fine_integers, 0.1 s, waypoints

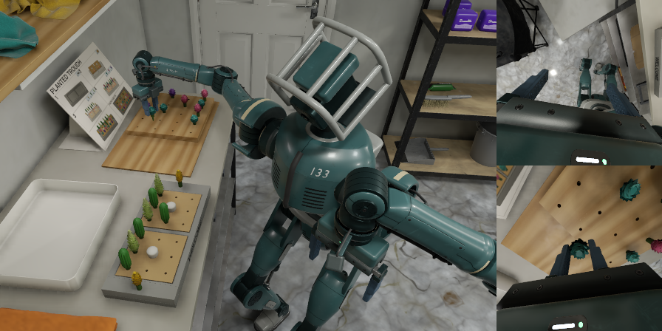R 99 -749 128, 0 -1 -100, -99 -14 0, 34. L 319 259 352, 0 0 -100, 0 -100 0, 110. Base. Camera 727 416 960, -54 -53 -66, -71 70 2
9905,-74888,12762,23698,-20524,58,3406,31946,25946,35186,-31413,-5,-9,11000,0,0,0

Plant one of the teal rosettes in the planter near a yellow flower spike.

10160,-73433,15444,23547,-20734,63,0,31951,25971,35142,-31419,-4,-11,11000,19,3,4
